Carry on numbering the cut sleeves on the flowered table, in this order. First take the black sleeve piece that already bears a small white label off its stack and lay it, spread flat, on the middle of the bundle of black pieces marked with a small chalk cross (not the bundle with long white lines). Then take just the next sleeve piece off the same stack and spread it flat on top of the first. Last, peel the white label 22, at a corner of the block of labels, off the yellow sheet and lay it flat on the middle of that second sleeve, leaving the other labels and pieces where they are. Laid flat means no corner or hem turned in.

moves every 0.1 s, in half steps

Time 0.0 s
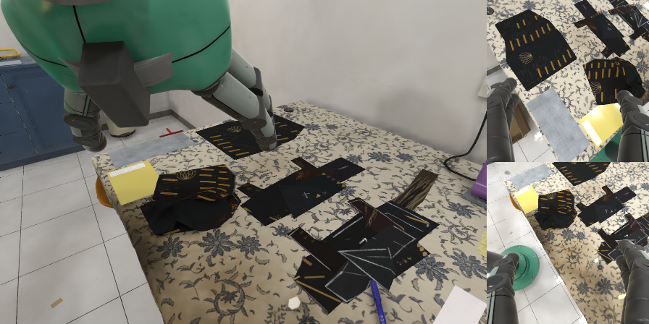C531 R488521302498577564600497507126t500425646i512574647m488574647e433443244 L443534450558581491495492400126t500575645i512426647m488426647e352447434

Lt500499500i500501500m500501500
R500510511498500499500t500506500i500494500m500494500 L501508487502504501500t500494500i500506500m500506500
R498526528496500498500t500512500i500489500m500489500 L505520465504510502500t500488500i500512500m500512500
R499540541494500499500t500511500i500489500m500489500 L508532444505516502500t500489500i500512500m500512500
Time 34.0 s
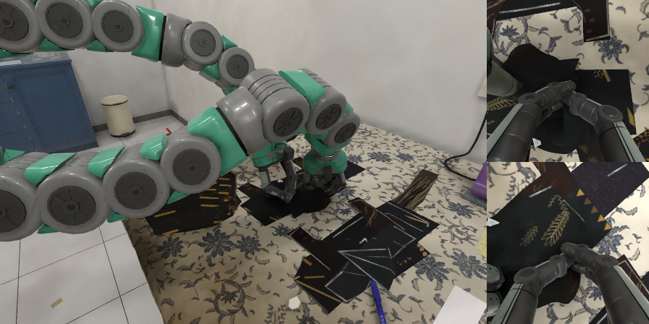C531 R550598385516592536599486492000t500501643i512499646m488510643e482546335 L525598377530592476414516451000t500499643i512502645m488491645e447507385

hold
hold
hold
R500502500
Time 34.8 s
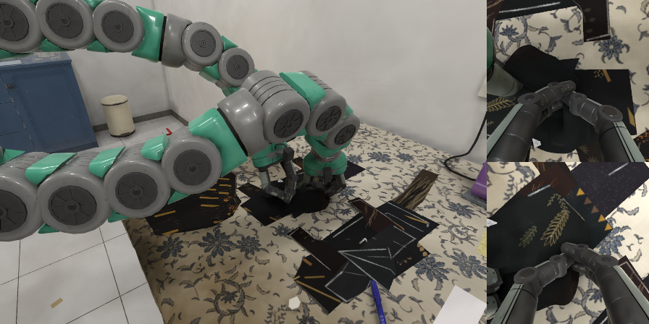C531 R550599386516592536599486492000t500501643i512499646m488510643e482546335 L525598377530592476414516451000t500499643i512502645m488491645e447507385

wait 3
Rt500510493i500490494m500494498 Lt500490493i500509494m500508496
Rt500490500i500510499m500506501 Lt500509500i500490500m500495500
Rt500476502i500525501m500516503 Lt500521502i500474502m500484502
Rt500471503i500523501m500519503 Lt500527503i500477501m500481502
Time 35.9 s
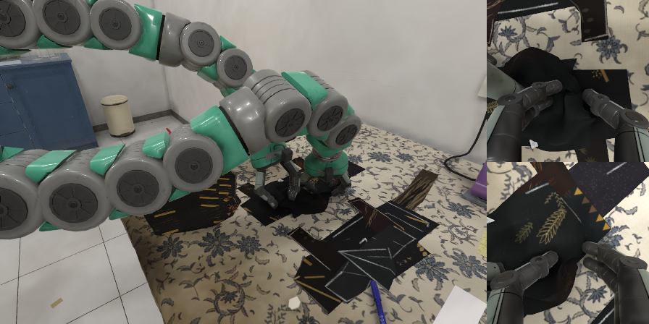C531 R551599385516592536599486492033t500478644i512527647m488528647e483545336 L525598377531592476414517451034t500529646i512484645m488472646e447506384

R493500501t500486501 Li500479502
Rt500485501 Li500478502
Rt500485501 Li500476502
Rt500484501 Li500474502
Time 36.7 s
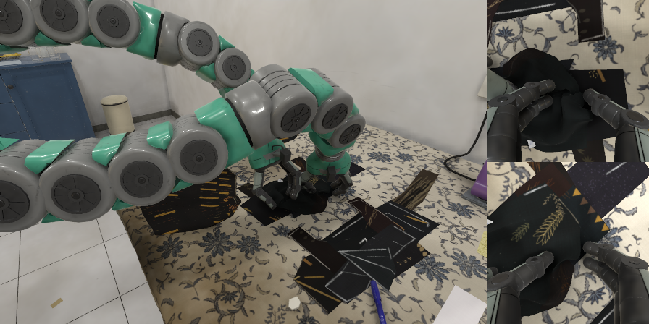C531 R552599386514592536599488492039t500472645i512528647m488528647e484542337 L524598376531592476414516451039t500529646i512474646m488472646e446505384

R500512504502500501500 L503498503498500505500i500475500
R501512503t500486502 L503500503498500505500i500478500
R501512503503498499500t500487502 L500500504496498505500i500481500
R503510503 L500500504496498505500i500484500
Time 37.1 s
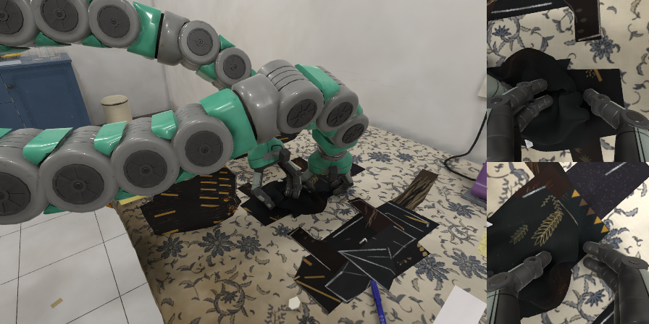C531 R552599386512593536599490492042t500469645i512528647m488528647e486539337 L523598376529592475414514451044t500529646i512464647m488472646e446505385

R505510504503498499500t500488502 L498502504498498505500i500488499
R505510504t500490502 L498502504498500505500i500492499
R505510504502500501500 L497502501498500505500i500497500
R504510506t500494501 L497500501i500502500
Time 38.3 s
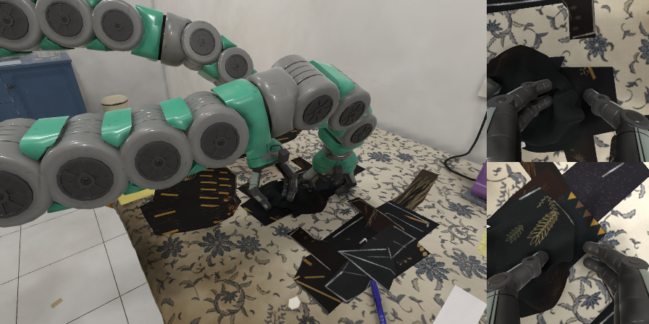C531 R554599387509593537599493493046t500465646i512528647m488528647e490534334 L521599376525593473413509451040t500529646i512472646m488472646e447507385

Rt500507499
Rt500508499 L500498500
Rt500507499 L502486501
Rt500506499 L500470500
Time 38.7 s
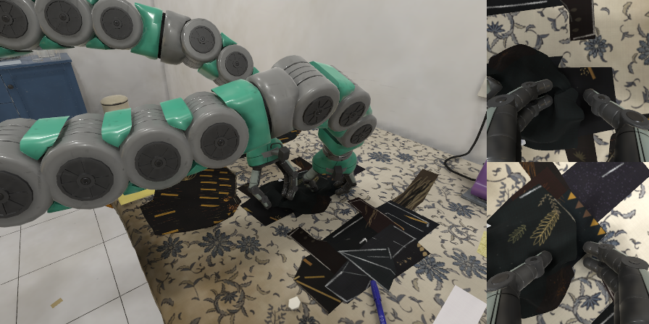C531 R554599387509592537599493493040t500471646i512528647m488528647e490534334 L521597376525593473413509451040t500529646i512472646m488472646e447506385

Rt500505499 L496462498
L491460496
Rt500502500 L487460494
L487464494
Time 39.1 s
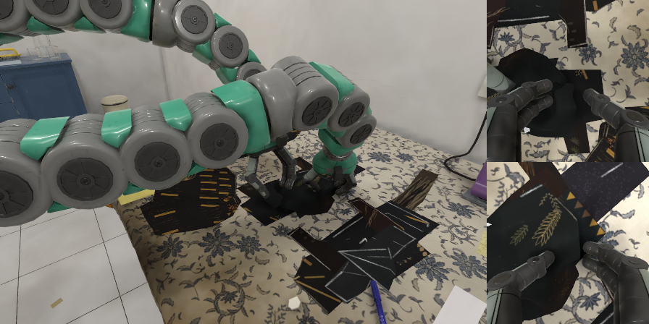C531 R554599387510592537599492492037t500474645i512528647m488527646e490534334 L519588375526593473414509451040t500529646i512472646m488472646e444499386

Rm500502500 L491478496
Rt500500501
Rt500499500
hold
Rt500498500
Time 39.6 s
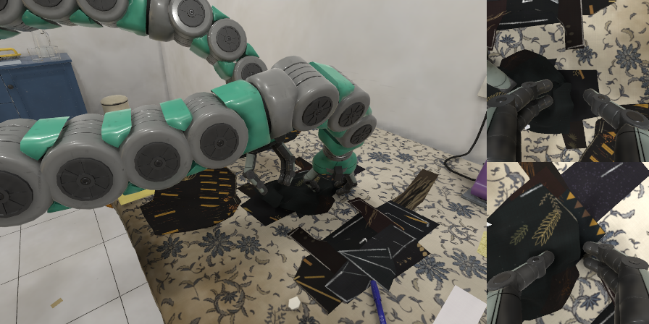C531 R554599387510592537599492492038t500473645i512528647m488528646e490534334 L518587375525593473413509451040t500529646i512472646m488472646e443496386

Rt500498501m500500501
Rt500498501 L506504505504496495500
Rt500498501 L515510511509492491500
Rt500497501 L521514516511490485500
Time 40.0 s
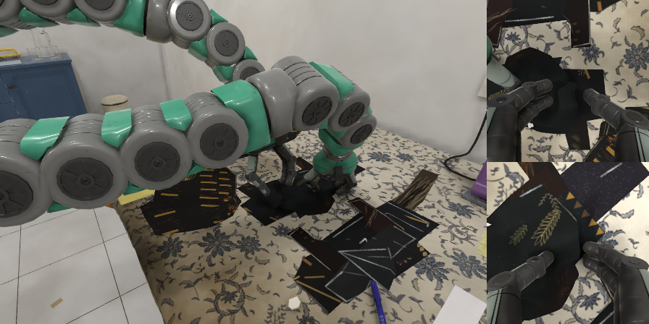C531 R554599387510592537599492492038t500472645i512528647m488528647e490534334 L520588376530593477416514448040t500529646i512472646m488472646e443496385

L524514520515488481500
L519512515515488482500
Rt500497501m500501500 L511514509511492485500
L509518509
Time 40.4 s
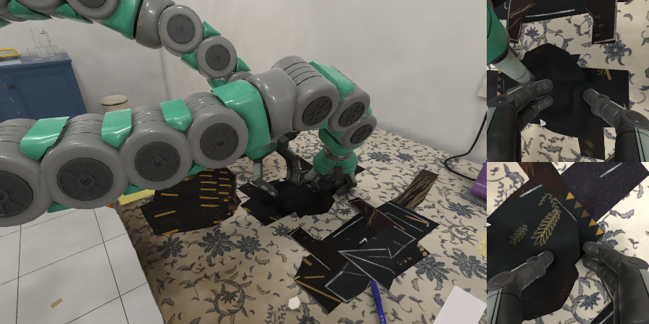C531 R554599387510592537599492492038t500472645i512528647m488528647e490534334 L524591379542590488422529445040t500529646i512472646m488472646e441495383

Rt500496501 L507524508502498496500
L505530504
L502530501
L500518500
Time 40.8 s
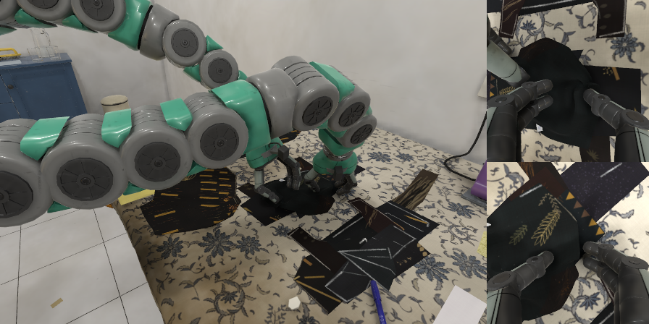C531 R554599387510592537599492492039t500472645i512528647m488528647e490534334 L525596380542590488422529444040t500529646i512472646m488472646e443499383

Rt500495501
hold
hold
L500502500
Rt500495501 L500504500
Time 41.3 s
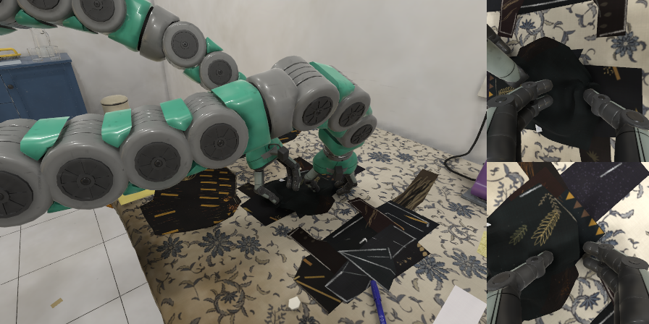C531 R554599387510592537599492492039t500472645i512528647m488528647e490534334 L525597380542590488422529444040t500529646i512472646m488472646e443500383

Rm500500499 L500508500
Rt500494501 L500510500
L500510500
Rm500500501 L500508500
R500500500m500500501 L500500500
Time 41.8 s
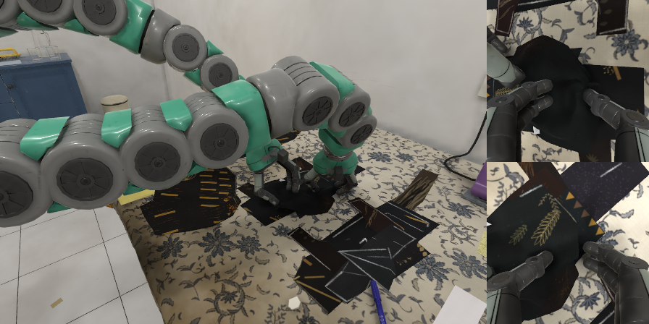C531 R554599387510592537599492492040t500471645i512528647m488528646e490534334 L525598380542590488422529444040t500529645i512472646m488472646e443501383

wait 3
Rt500498500
hold
hold
Rt500499501
L499500497
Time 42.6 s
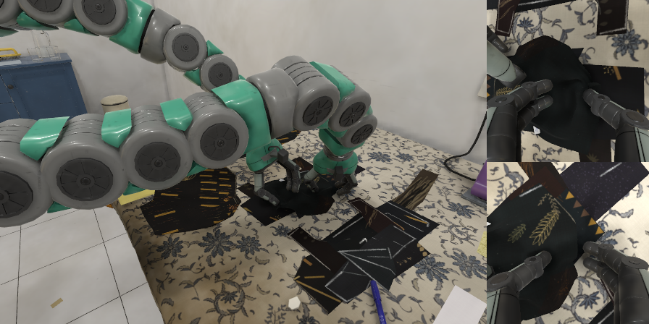C531 R555599387510592537599492492041t500469646i512528647m488528647e490534334 L525598380542590488422529444040t500529645i512472646m488472646e443501383

L494500495
Rt500499500 L490500493
L488500492
L489502491
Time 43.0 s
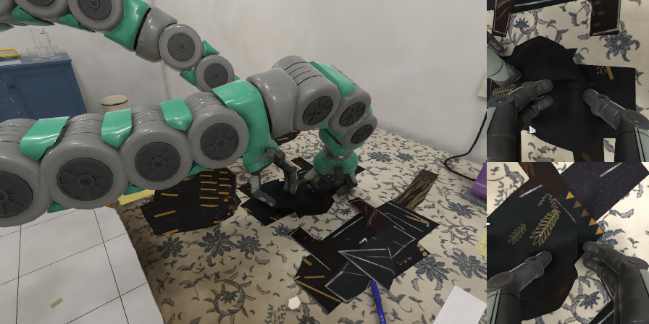C531 R555599387510592537599492492041t500470646i512528647m488528647e490534334 L523598379543590488422529444040t500529645i512472646m488472646e442499383

Rt500499500 L491502491
Rt500500501 L491500491
Rt500501500 L489500491
L489502491
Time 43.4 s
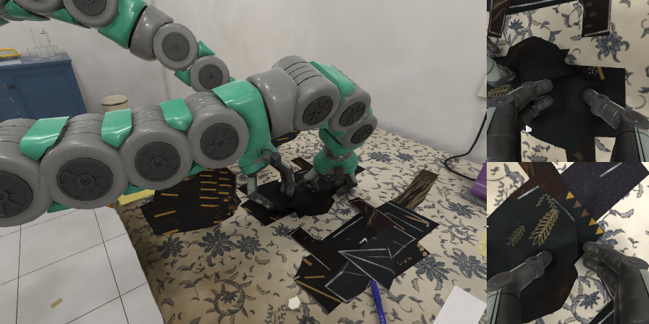C531 R554599387510592537599492492041t500470646i512528647m488528647e490534334 L521598377543590488422529444039t500528645i512472646m488472646e441498382

L489502491
L490500493
hold
Lt500503501
Lt500503501
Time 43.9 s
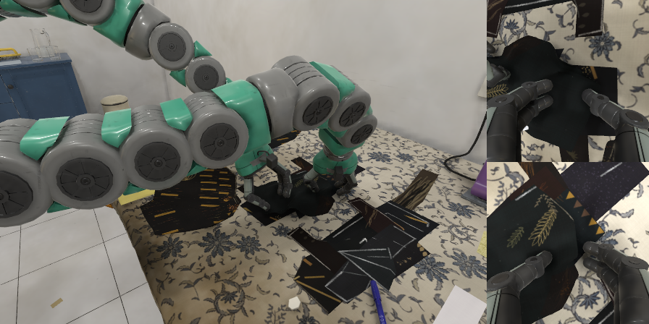C531 R554599387510592537599492492040t500470645i512528647m488528647e490534334 L519598376542590488422529444039t500528645i512472646m488472646e440496382

Lt500503501
R499488502 L500488500
R500466500t500501500e502454496 L500466500t500503500
R501448494e500426491 L496450505t500501500
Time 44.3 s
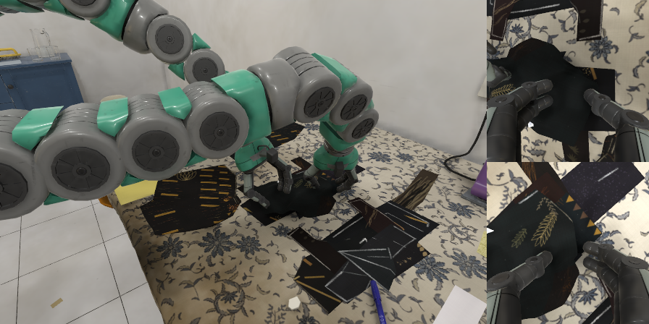C531 R554595387510592537599492492040t500471645i512528647m488528647e490531334 L519594375543590488422529444041t500531646i512472646m488472646e439494382

R500440480500502500500 L486450511499498502500t500499499
R495446467499504502500 L478458519496492505500
R495450452500508500500 L473468521492486507500t500499500
R495454443500510500500 L470476524487482509500
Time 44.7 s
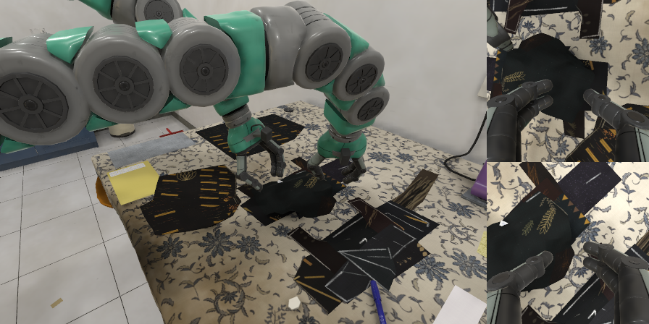C531 R554584378512592537599492488040t500471645i512528647m488528647e488511330 L514585379541591488426525438040t500529645i512472646m488472646e435486385

R493460447499508502500 L457474531483480512500
R497466453499508502500 L446470537483476514500
R496480470 L450472537485478513500
R499494488 L463478527489484510500
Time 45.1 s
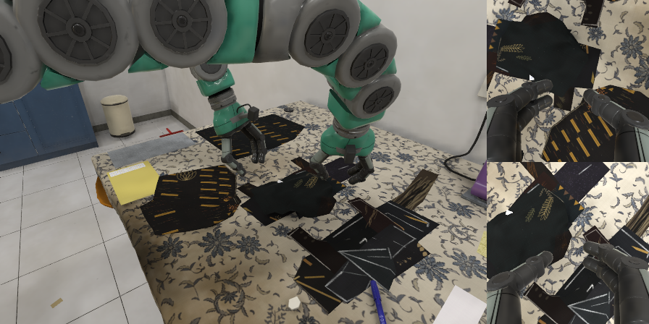C531 R553578371513592537598493483040t500471645i512528647m488528647e486499323 L505580386536592484434512426040t500529646i512472646m488472646e429479393

R500500500 L481486518
L493494506498498504500
hold
hold
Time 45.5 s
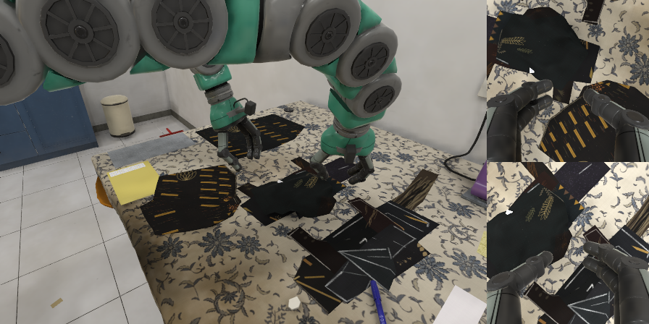C531 R553578370513592536598493484040t500471645i512528647m488528647e486500323 L502578388534592483437509423040t500529646i512472646m488472646e427477395

R473502506 L475504502498504499500
R445504510501500498500 L448506503499510497500
R422504517503498499500 L428508505497516497500
R411508517503498499500t500499500m500501500 L419510505496518498500
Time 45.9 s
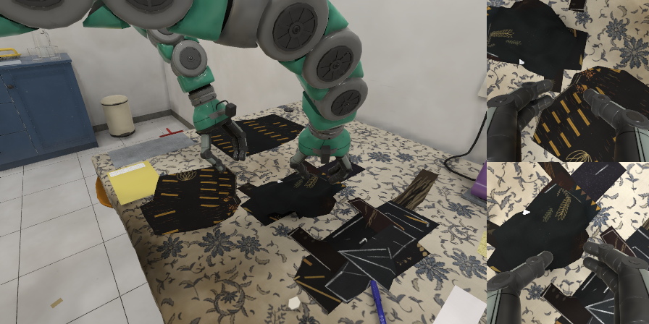C531 R543579373514592537598492484040t500471645i512528647m488528647e480491323 L493580389535592480432509427040t500529646i512472646m488472646e420475401

R405506521503498499500 L414510505496520498500
R401508521503498499500 L413512507496520498500i500499500m500499500
R401508521 L412510506496520498500
R401506521504500502500 L412508506496520498500
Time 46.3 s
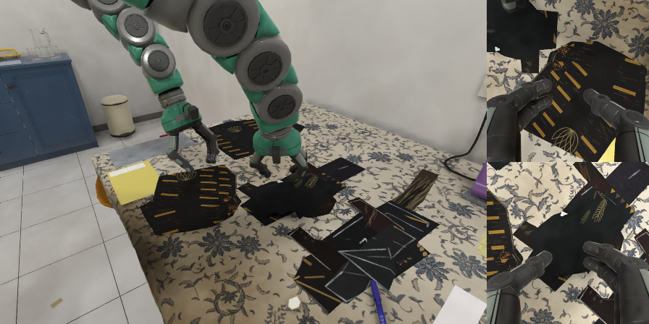C531 R522581377515591539598490485041t500470645i512528647m488529647e468481323 L475581390534590473423510437041t500529646i512472646m488472646e407473411

R402510522504498502500 L412512506496520498500
R402508522504498500500i500501500 L413510507496520498500
R401510521 L425508506496516498500
R403508520502498501500 L441508504497514501500
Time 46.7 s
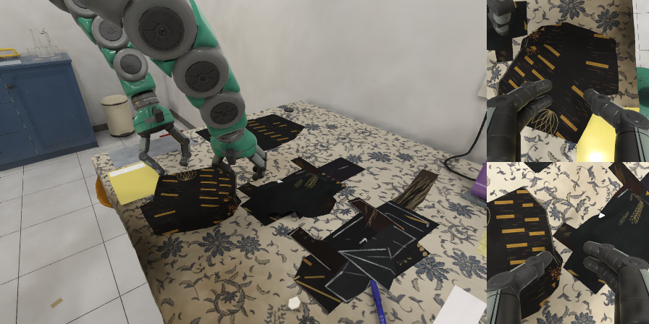C531 R498583383516589542598490485041t500470645i512529647m488529647e457475323 L455584390532589467415511448041t500529646i512471646m488471646e394474421

R419506518503498499500 L466506502
R438508511 L488502501499504502500
R465502509
R488500503 L500500500
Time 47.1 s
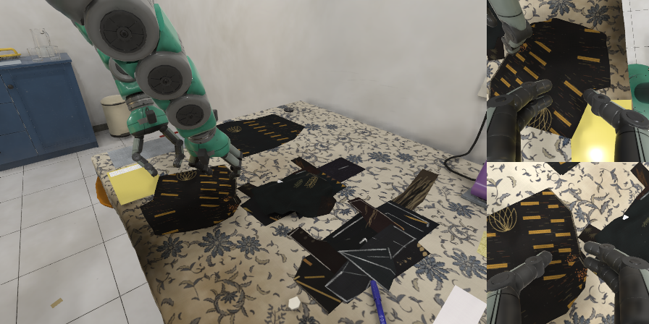C531 R487584385516589543598489485041t500470645i512529647m488529647e450473325 L452584391530589465414510451041t500529646i512471646m488471646e391474424

hold
hold
R496516505 L506516496
R491532509 L513532491
